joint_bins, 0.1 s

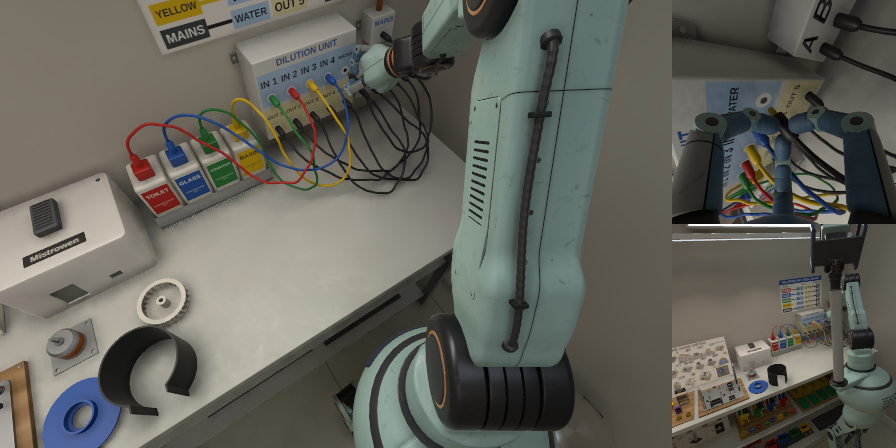R joints 32 29 102 87 33 82, 607 -238 217, 76 12 -64, -65 17 -74, 13, tips 0 -14 132, 13 6 131, -13 6 131. Torso joints 307. Base. Head -32 58. Camera 28 174 695, 45 -28 -85, -53 -85 0

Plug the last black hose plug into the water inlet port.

128 128 128 128 128 128 1 128 128 128 128 128 128 128 128 128 128 128 128 128 128 128
